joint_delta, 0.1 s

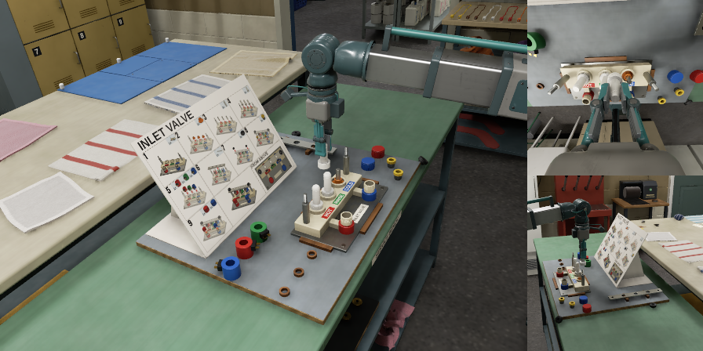R joints -8 96 100 101 0 -96 8, 701 88 169, 0 0 -100, -1 -100 0, 17. Torso joints 632. Camera 288 939 709, 48 -69 -54, -85 -52 -9

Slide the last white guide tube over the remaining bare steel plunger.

R521513491491498486480492
